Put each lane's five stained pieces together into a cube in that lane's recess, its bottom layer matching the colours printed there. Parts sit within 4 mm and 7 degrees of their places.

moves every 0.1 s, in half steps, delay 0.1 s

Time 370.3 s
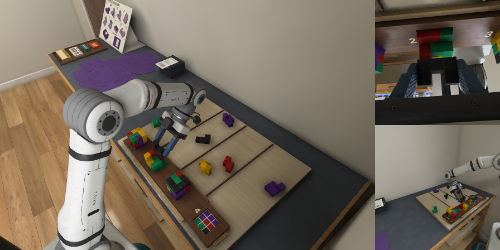C543 R464660385444570456561499421056e445578343

R501534498
R499532497
R498526499
R500518500
R500510500
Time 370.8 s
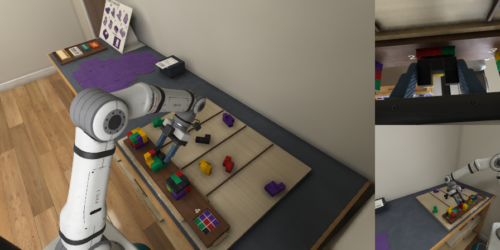C543 R464668385444571456561499421056e447579346

hold
hold
R500502500500500500510
R500502500500500500506
hold
hold
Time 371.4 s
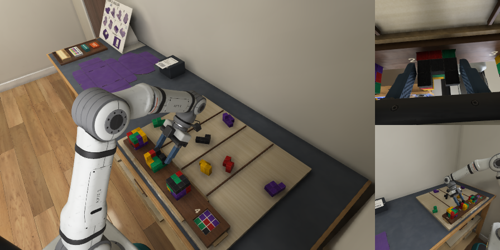C543 R464668385444570456561499421066e447580346

R503492502
R512484508
R520476513
R527470518
R533474512503494495504
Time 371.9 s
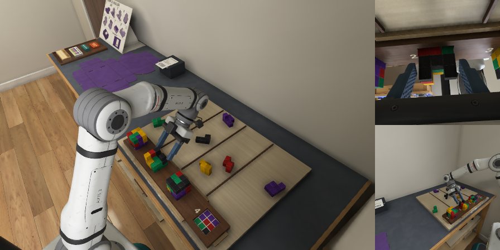C543 R467664388444570456561499421062e448580347

R540486498508486491500
R558496481516476484500
R580498470524464475500
R602500462533454472500
R618500456541446472500
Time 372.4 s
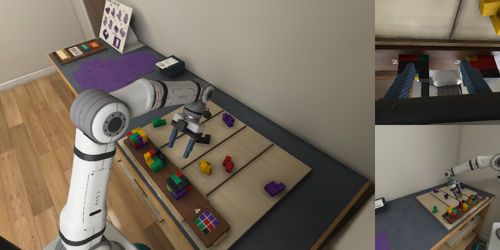C543 R485662383468585459579500439066e447577341

R629500454545442472500
R630498453548442475500
R630498452551442481500
R629500454552442487500
R627500455550442493500
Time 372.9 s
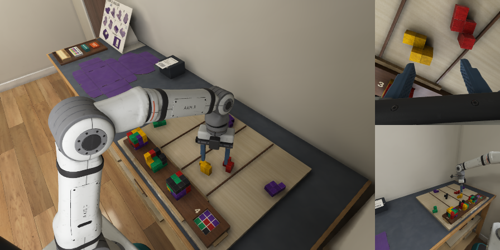C543 R519662371498600493599501486066e446573326

R623500457550444497500
R623500457551446503500
R625500456550446507500
R614500459545450511500
R592502467537458510500
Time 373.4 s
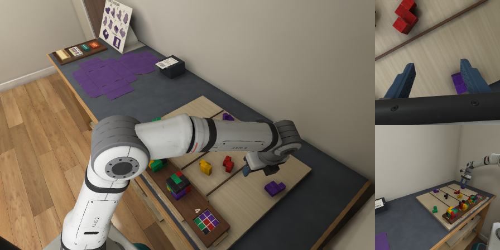C543 R551662359486593534594502534066e470583319

R560500478525470509500
R537500488516482506500
R519500493508492503500
hold
hold
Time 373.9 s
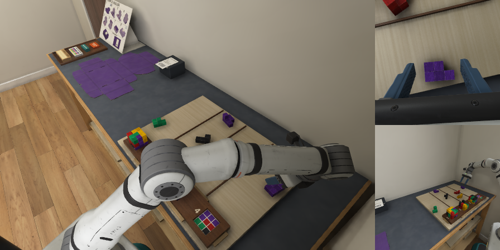C543 R560662355476587543587500548066e483592316

R499500502500500500500
hold
R502514501
R501536503499498502500
R501554503
R499558502
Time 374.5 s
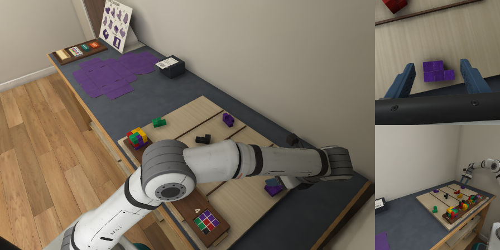C543 R560667356475587543587501549066e485594317

R500546500
R500536500
R500522500
R500510500
hold
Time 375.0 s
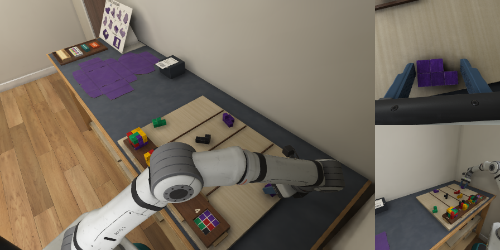C543 R560677356474587543587501549066e487596317

hold
R500498500500500500482
hold
hold
hold
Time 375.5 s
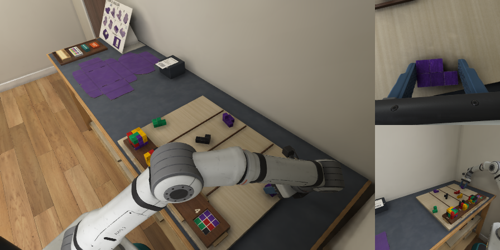C543 R560677356474587543587501549056e487596317

hold
hold
hold
R498500499500500500490
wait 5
R501484498
R502466501
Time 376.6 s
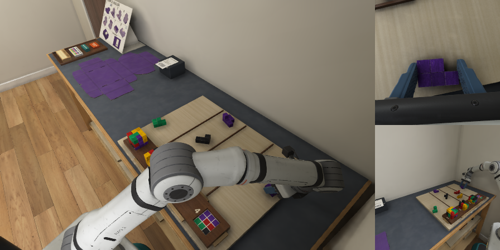C543 R560677356474587543587501549056e487596317

R497448508495498497500
R493446517487498491500
R487462534471496483500
R479486553455496474500
R470506574440494464500
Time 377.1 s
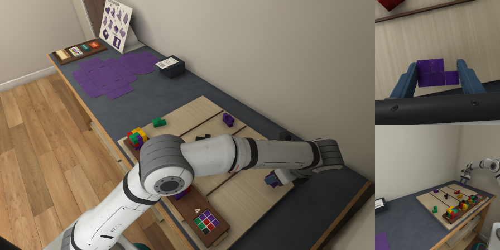C543 R558666361482594529586501551056e479590324

R468510584431492456500
R466510590424492452500
R468510591424492449500
R468512591425492447500
R468510591427492447500
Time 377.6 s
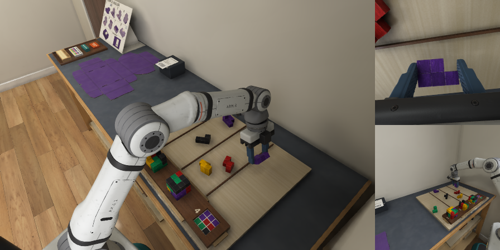C543 R550669384522592466582501557056e466591350

R472508582436492452500
R475506565446494459500
R484504542462496470500
R491504528476496482500
R496500509
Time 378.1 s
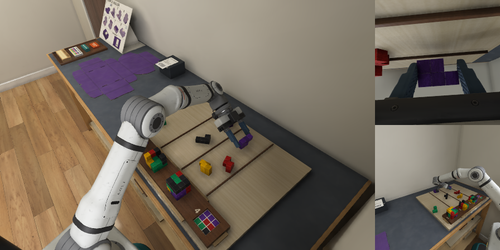C543 R543671402552553433579500561056e462604371

R499500502497500498500
hold
R500500500
R500502500
R501514498
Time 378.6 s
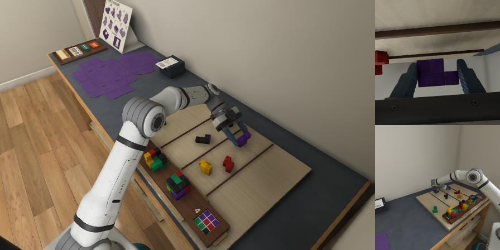C543 R543671403553550431579500562056e462605371

R501526498502502501500
R501526498
R500518500500500500510
R498510499
hold
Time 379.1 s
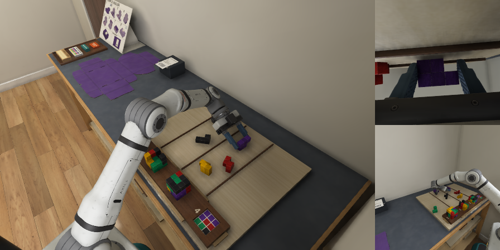C543 R543676402553550431579500561056e463607373

R500500500
hold
hold
hold
R491492511
R483480522
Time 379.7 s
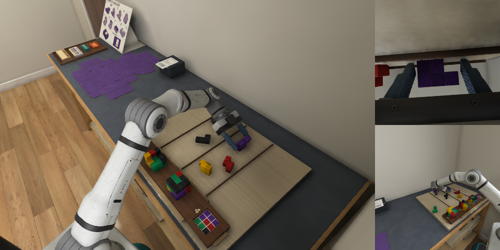C543 R543676402553550431579500561066e463607373

R478462529
R479446524
R486434517503500502500
R494434506507500504500
R503452495516500513500
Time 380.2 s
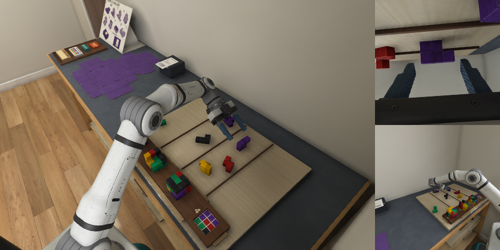C543 R538664409552552432579500561066e459604372

R504476493529500522500
R507490490546500536500
R508494488560500547500
R510494485570500554500
R509494487573500556500
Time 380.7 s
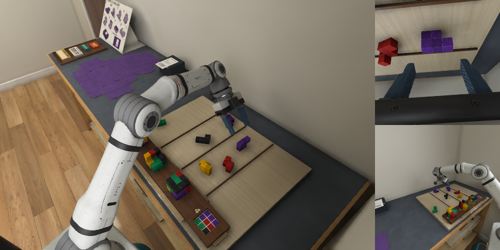C543 R540659406532585458579501561066e463593357

R509492487575500557500
R509492489576500558500
R509494489576500558500
R511494488575500557500
R511494488566500552500
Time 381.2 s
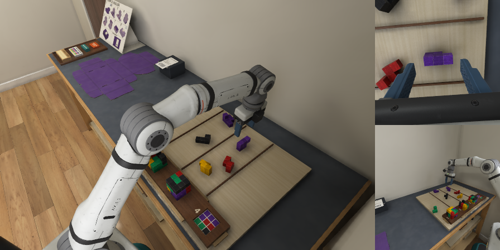C543 R542657403482596523579500561066e475592339

R509494489555500544500
R504500493539500531500
R501508496525500519500
R498516499512500511500
R500522500
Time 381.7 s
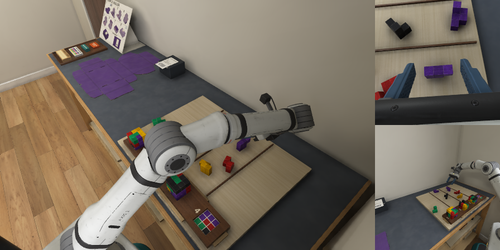C543 R544657401457571556580500561066e484597333

R500516500
hold
hold
hold
R500524500
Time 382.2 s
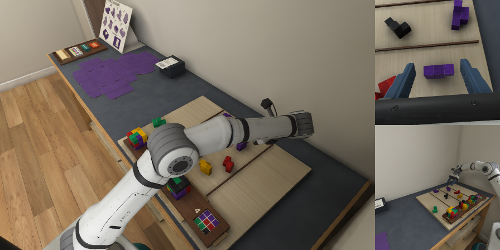C543 R544659401456570556580501561066e485598333

R500548500
R500558500
R500550500498498499500
R500540500
R500530500
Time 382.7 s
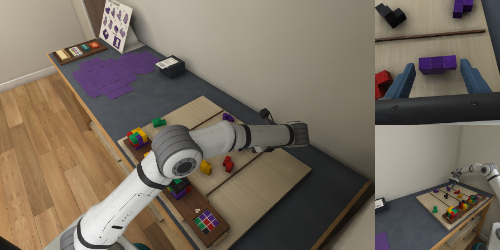C543 R544672401456571555579501561066e487601335

R500514500
R500504500
hold
R498500499500500500483
hold
hold
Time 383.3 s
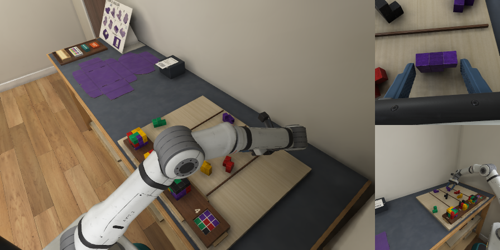C543 R544674401456571555579501561066e487601335

hold
hold
hold
hold
R500500500500500500490
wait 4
R500484500
R500466500
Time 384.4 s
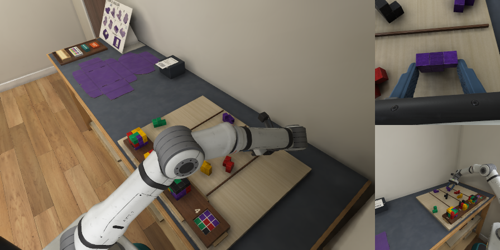C543 R544674401456571555579501561056e487601335

R500438500
R498420499
R486424496495500497500
R470444492488500489500
R440468486475500481500
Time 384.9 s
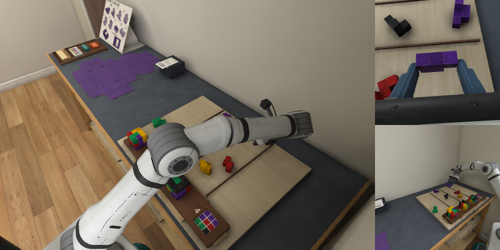C543 R542658400458573553579501561056e481594333

R412484480464500471500
R388492473452500463500
R372494468444500458500
R365494465441498456500
R363492464441498456500
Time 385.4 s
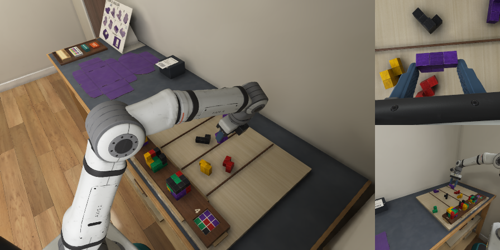C543 R516654394484597520579501561056e447574329

R365492465441500456500
R364494466439500454500
R364494466441500456500
R370494468442500457500
R385494471449500461500
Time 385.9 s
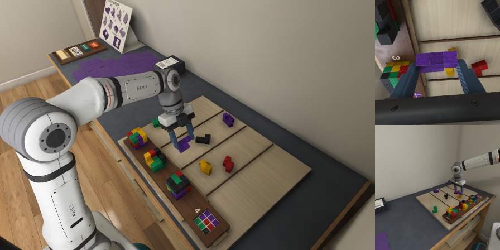C543 R480652385525591468578500562056e425568324

R403496476456500468500
R432502483468502479500
R459508489480502487500
R480516494
R492520497
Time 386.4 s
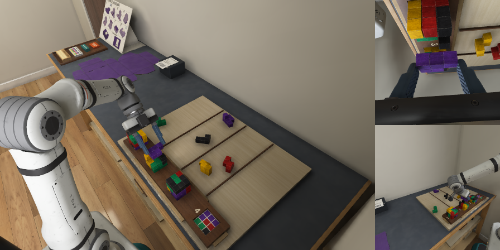C543 R461652381545570445578499563056e421569330

R497514501499502502500
R500506500
R500500500
hold
hold
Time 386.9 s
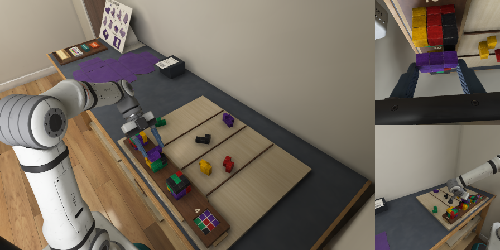C543 R461654380544570444579500562056e421570331

R502506501498500499500
R502512501
R502514501498500499500
R500512500
hold
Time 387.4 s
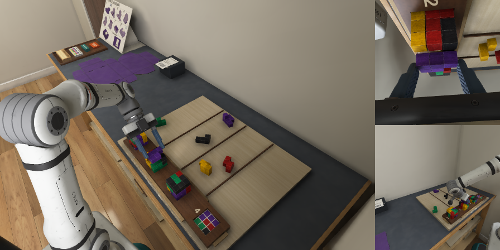C543 R461657381544569443579500562056e421570333

hold
R500500500
hold
R500502500
R500508500
R500516500500498500500
R500518500
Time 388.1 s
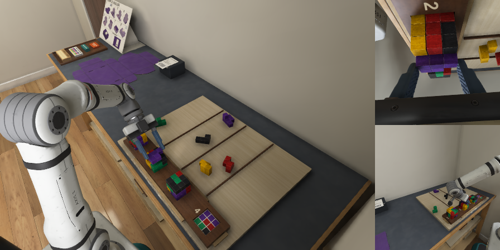C543 R461659381544569443579500562056e422570334

R498516499
hold
hold
R500500500
hold
R500500500500500500510
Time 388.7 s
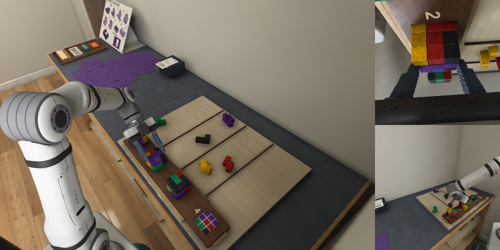C543 R461661381545569444578500563056e422571335

R500500500500500500506
hold
hold
R500498500
R496490507
R490480515
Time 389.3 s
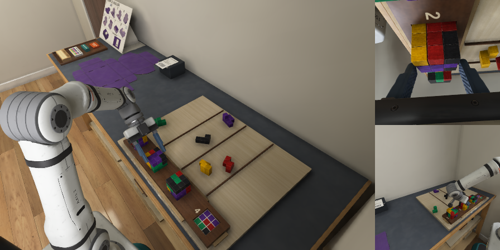C543 R461661381545569444578500562062e422571335

R486468517
R490462515500500500485
R503470517505500503500
R522482522511502509500
R546494536522504517500
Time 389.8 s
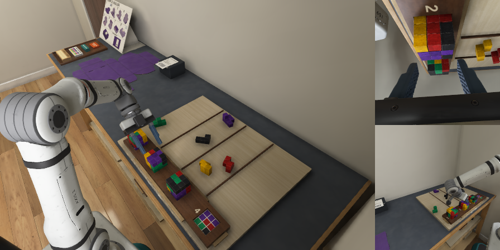C543 R459654385544572445578500562048e422570334

R568498550532506524500
R588500566542506531500
R602500578550508536500
R607500584554508538500
R611500586557508538500
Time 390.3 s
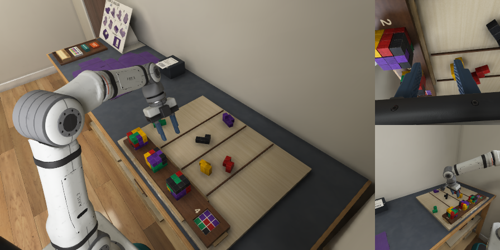C543 R480653401518594472582501557047e433572336

R611500586558510536500
R611500586559510534500
R611500586560510533500
R611500586560508533500
R607500584558508532500
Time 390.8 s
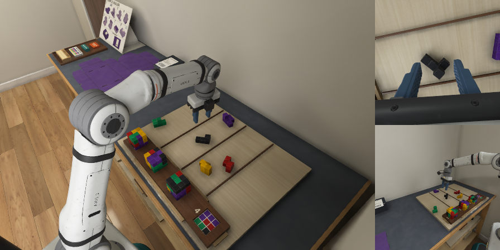C543 R509653423486596523587501550047e456582344

R601502579557508531500
R585500567548508525500
R566504552538506518500
R538516533524504511500
R519532518514502507500
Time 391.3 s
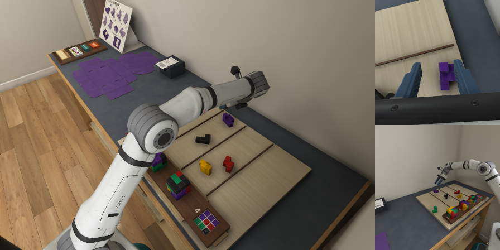C543 R532654440470574560589501545047e476598349

R506538509
R502534504
R500520500
R498508499
hold
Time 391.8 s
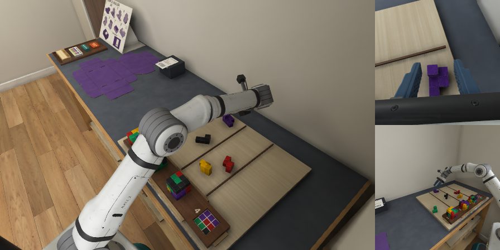C543 R533662442468571563590501544047e478600350

hold
R499522497
R499546497500502500500
R501558498
R500552500
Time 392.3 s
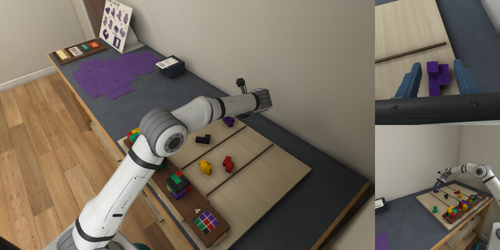C543 R533668441469571563590501543047e479601351

R498540499
R498530499
R498516499
hold
hold
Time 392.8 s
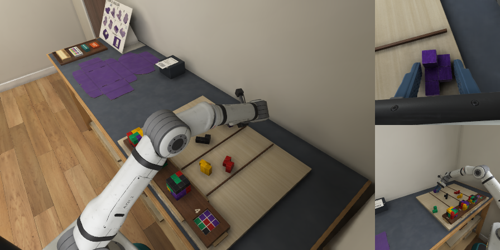C543 R533677441469571563590501543047e480603352

R501498498500500500483
hold
hold
hold
hold
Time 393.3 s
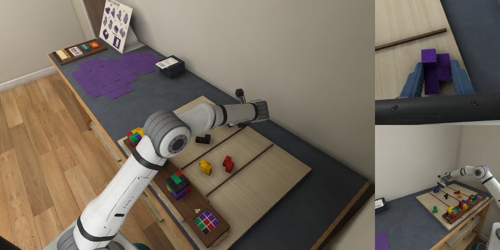C543 R533676441469571563590501543037e480603352

hold
hold
R500498500500500500490
hold
hold
R500500500
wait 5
R500484500
R500464500
R498440499
R497428493498498499500
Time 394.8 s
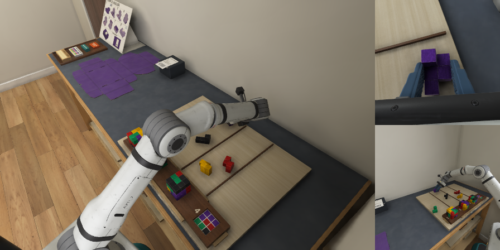C543 R533671441469571563590501543037e478601351

R497440476491494496500
R495464453481490489500
R492486425469484482500
R487494397459478475500
R485498375451474469500
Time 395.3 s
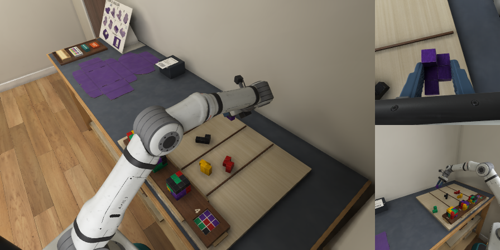C543 R532661429471583548586500551037e473593346

R484500362448472463500
R485500357448470458500
R484498355450470457500
R484500355452470453500
R484500355454468450500
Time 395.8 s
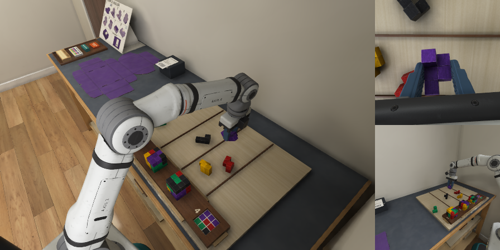C543 R528660393498600502570500572037e454578335

R484498355458468448500
R485498357461470447500
R485500365465472445500
R485500375470474448500
R486500402477478458500
